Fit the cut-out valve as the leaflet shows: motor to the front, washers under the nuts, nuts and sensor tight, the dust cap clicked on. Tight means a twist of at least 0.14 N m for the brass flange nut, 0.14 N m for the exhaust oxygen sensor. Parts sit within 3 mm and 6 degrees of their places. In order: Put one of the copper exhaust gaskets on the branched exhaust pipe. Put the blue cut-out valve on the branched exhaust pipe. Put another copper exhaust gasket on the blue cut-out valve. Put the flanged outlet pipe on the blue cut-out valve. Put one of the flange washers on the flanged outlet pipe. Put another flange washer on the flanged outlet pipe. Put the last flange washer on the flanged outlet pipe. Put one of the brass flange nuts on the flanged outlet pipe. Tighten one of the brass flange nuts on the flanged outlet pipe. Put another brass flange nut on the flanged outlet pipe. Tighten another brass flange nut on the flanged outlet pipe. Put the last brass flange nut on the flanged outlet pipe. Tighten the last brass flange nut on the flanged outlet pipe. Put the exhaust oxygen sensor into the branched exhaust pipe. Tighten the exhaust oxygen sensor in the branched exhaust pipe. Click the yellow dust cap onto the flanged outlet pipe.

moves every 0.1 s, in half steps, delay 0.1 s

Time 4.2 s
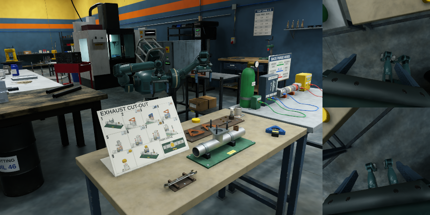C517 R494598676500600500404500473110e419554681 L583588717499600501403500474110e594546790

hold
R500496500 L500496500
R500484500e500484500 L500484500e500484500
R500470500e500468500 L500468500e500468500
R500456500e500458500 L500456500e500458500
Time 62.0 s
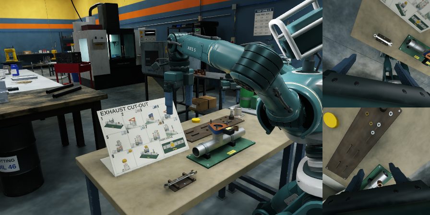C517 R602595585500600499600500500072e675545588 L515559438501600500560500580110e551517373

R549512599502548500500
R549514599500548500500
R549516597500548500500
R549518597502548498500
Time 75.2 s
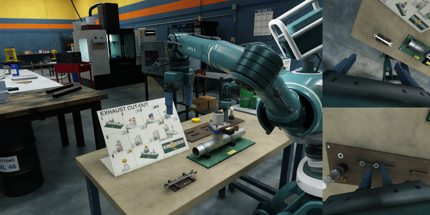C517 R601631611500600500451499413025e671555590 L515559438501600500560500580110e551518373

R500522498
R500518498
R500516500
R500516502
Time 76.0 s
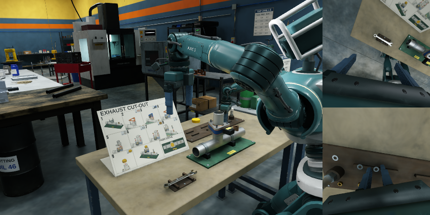C517 R601637611499600501451500413025e670557590 L515559438501600500560500580110e551518373

hold
hold
R498504496500500500500
R498504496500500500497
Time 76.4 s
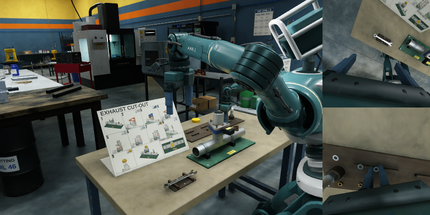C517 R601637611499600500451500413015e670557590 L515559438501600500560500580110e551518373

hold
hold
hold
R502492500
R502478500
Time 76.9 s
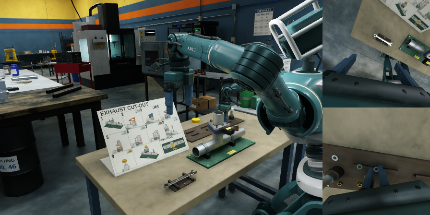C517 R601637610499600500451500413014e670557590 L515559438501600500560500580110e551518373

R498456496500502502500
R494440488500506500500
R483424473500508500500
R475416455500510500500
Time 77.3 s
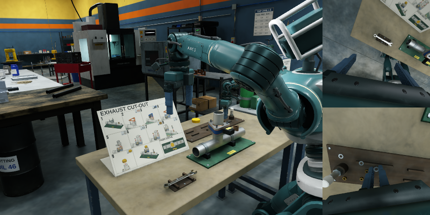C517 R601627609499600500449500414014e672555589 L515559438501600500560500580110e551518373

R468420439500512500500
R464430429498512498500e478464497
R462438423498510498500
R457444419500510500500
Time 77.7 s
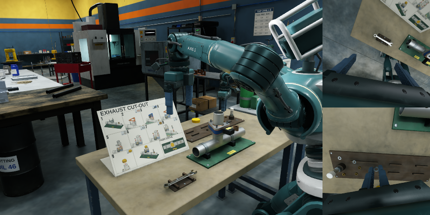C517 R594610595499600500442499419014e670549589 L515560438501600500560500580110e551518373

R455450415500512500500
R455454413498512500500
R455460411498510500500
R455464411500510500500
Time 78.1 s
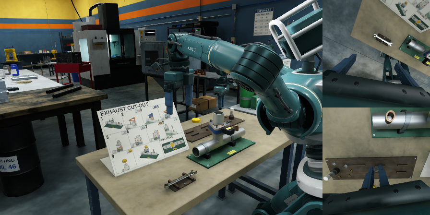C517 R584599577499600500435499424014e661543588 L515559438501600500560500580110e551518374

R453466409500512500500e435466482
R453468407498512500500e435466478
R453472407498510500500e431470472
R453478407500510500500
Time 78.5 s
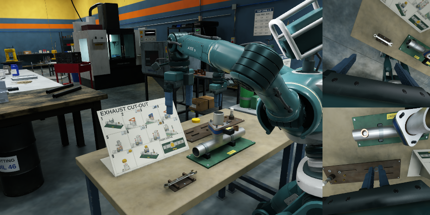C517 R575592557499600500429499429014e648536584 L515559438501600500560500580110e551517373

R453484405500512500500
R453488407498512500500
R457500417498510500500
R466512433500508500500
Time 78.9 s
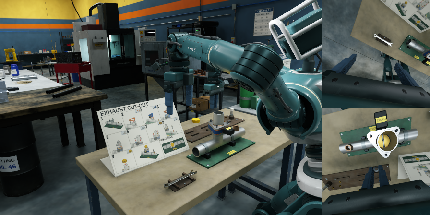C517 R565589537499600500424499436014e632531576 L515559438501600500560500580110e551518373

R479520459
R491522482
R498516496
R500506500498500502500
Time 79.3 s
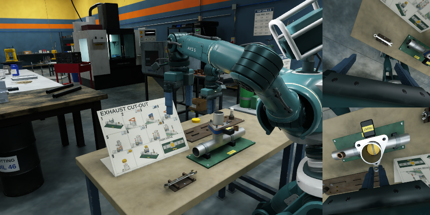C517 R561593529500600500422500438014e623532571 L515559438501600500560500580110e551518373

hold
hold
R500500500
R500504500
R500510500502500498500
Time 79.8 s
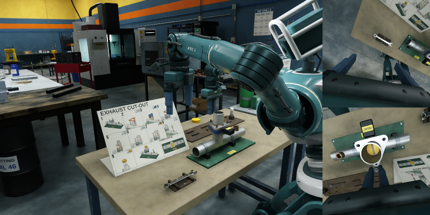C517 R561594529499600499422499438014e624532572 L515559438501600500560500580110e551518373

R500512500
R500512500
R500512500
R502512500
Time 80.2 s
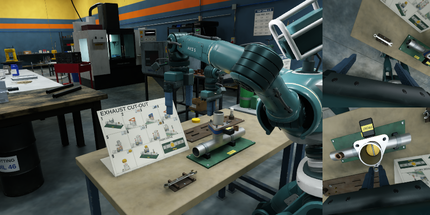C517 R561596529500600500422500438014e623533572 L515559438501600500560500580110e551518373

R500512500
R500510500
R500510500
R500512500
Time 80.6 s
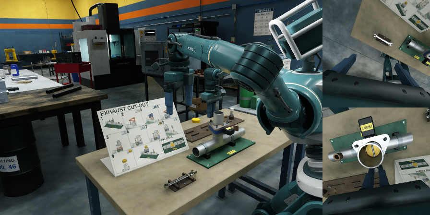C517 R561598529500600500422500438014e622534572 L515559438501600500560500580110e551518373

R500512500
R500512498
R500512498
R500512500
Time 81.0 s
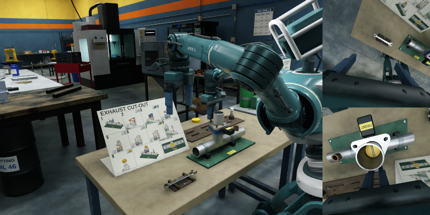C517 R561601529500600500422500438014e622535572 L515559438501600500560500580110e551518373

R500510500
R500510500
R500512500
R500512500
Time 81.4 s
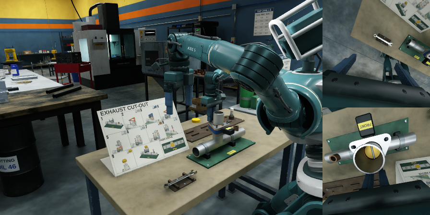C517 R561603529500600500422500438014e622536572 L515559438501600500560500580110e551518373

hold
hold
hold
R500500500500500500506
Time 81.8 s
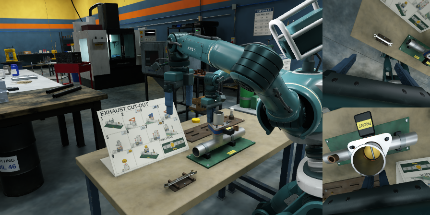C517 R561605529500600500422500438014e621537572 L515559438501600500560500580110e551518373

hold
hold
hold
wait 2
R500484500
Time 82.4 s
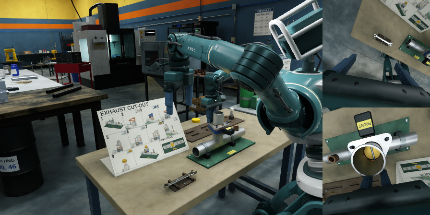C517 R561605529500600500422500438020e621537572 L515559438501600500560500580110e551518373

R504468506e510478500
R515462526500498500500
R530468551500494500505
R542480575500490500500
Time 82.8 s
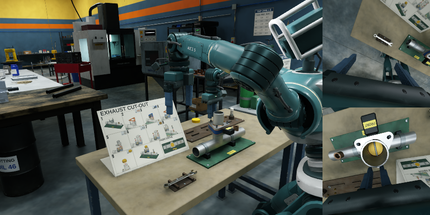C517 R563598533500600500422500437020e624534573 L515559438501600500560499580110e551517373

R549492589500490500500
R553502592500490500500
R553508592502490500500
R553514592502490500500
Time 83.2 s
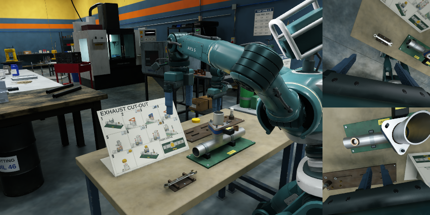C517 R573597551499600500428499431025e640535582 L515559438501600500560499580110e551518373

R553516592500488500500
R553518592500488500500e577520518
R553520592502490500500e568520512
R551522590502490500500e564520508
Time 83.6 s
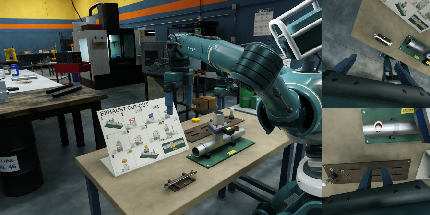C517 R583600569499600500433499426025e657540587 L515559438501600500560499580110e551518373

R551526590500490498500
R551530590500490500500
R551534588500490500500
R551538586502490500500
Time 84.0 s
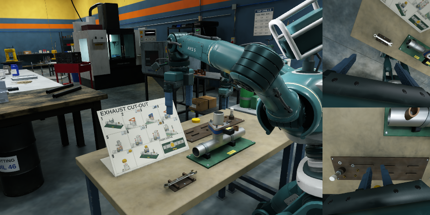C517 R596606591498600500439499420025e670545588 L515559438501600500560499580110e551518373

R549542585502488500500
R547550583500488500500
R542556577500490500500
R536566561502490500500e510516500
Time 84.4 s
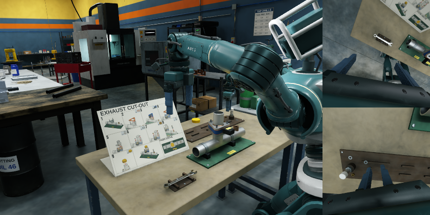C517 R606616609499600500446499416025e678551588 L515559438501600500560500580110e551518373

R525568545502492500500e498516502
R513556526502494500500e492512502
R504538510
R500518502
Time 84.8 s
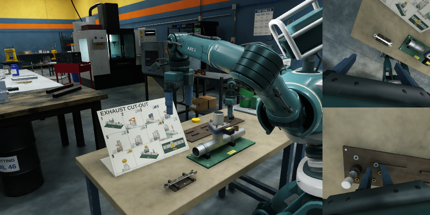C517 R610629617499600501451500413025e678555589 L515560438501600500560500580110e551518373

hold
hold
hold
R498510500
R498520500498498500500
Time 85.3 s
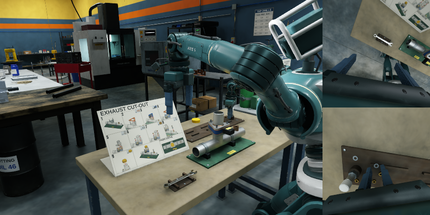C517 R610631618498600501451500413025e678555589 L515559438501600500560500580110e551518373

R500524498
R500520498
R498516500
R498514500
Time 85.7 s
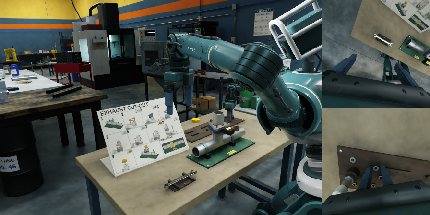C517 R610635617499600500452500412025e677557589 L515559438501600500560500580110e551518373

R500510500
hold
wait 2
R502502500500500500490
hold
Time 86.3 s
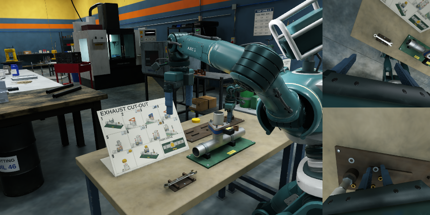C517 R610637617499600500452500412025e676557589 L515559438501600500560500580110e551518373

R500502500
hold
R500502500500500500497
hold
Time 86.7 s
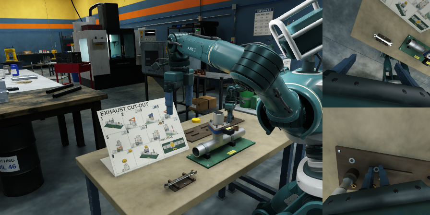C517 R610637617499600501452500412015e676557589 L515559438501600500560500580110e551518373

hold
hold
R500492500
R500478500
R496454496500492502500
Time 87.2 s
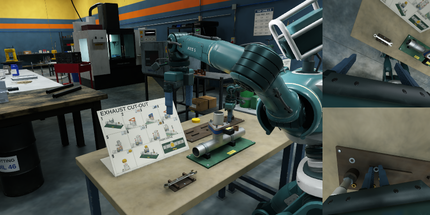C517 R610636617499600501452500412014e676557589 L515559438501600500560500580110e551518373

R494434486500484500500
R489418472500476500500
R483410461498472500500
R476408449498470500500
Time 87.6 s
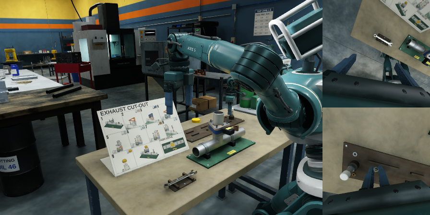C517 R608621613498600501464500407014e679554588 L515559438501600500560500580110e551518373

R472410441500468500500e492470498
R472416435500468498500e486468498
R470420431500468498500e480468499
R470424429500468500500e474470499
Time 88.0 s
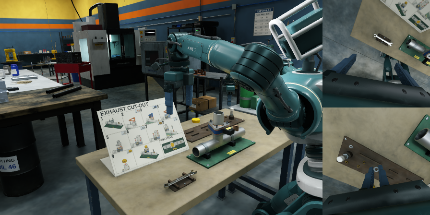C517 R603602600498600500486500401014e679548588 L515559438501600500560500580110e551518373

R468424427498470500500e472466497
R468428425498470500500
R466430421500468500500
R463434419500468500500
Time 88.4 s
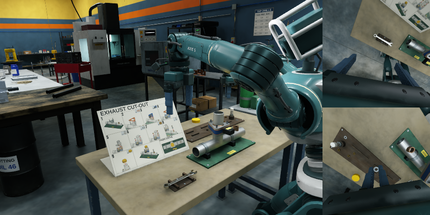C517 R596586584498600500510500400014e673541587 L515559438501600500560500580110e551518373

R463436419498470500500
R463438417498470500500
R463442413500468500500e443456482
R461446411500468500500e441454476
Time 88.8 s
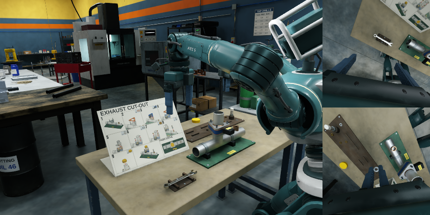C517 R588572566498600500533500406014e662533585 L515559438501600500560500580110e551518373

R461452409500470500500e437458472
R459458407498470500500e435464470
R459464405498468500500
R457474403500468500500
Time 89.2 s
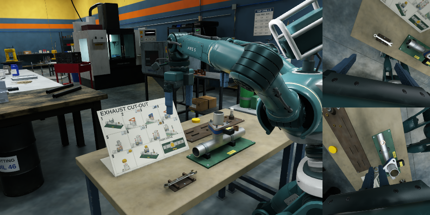C517 R580562546499600500554500416014e649524579 L515559438501600500560500580110e551517373

R457484401500468500500
R457502401500468500500
R459522405500470502500
R463548415500470502500e439506464
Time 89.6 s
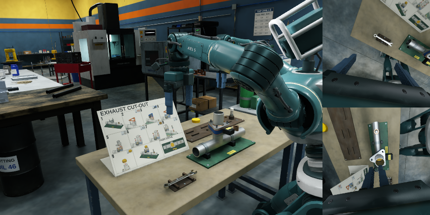C517 R571560525499600500572501431014e633519570 L515559438501600500560500580110e551517373

R470570429498468500500e445518472
R478590447498468500500
R485600464500470500500
R491594480500474502500
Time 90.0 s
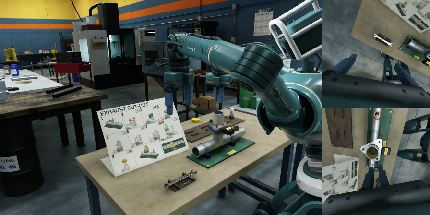C517 R565577511499600500586501450014e620523564 L515559438501600500560500580110e551518373

R496580488500476502500
R498558494500484500500
R500538498500492500500
R500518500
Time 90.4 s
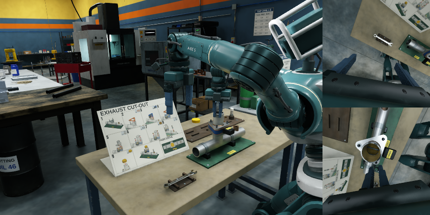C517 R564592509499600500593501463014e615531564 L515559438501600500560500580110e551518373

hold
hold
hold
R500504502
R500508502498500500500
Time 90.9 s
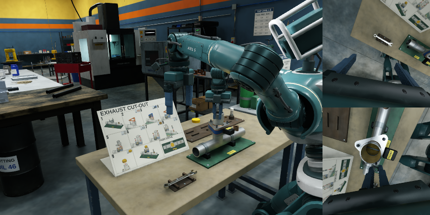C517 R564593509499600500593501463014e615533565 L515559438501600500560500580110e551518373

R500510502
R500510500498500498500
R500512500
R500512500
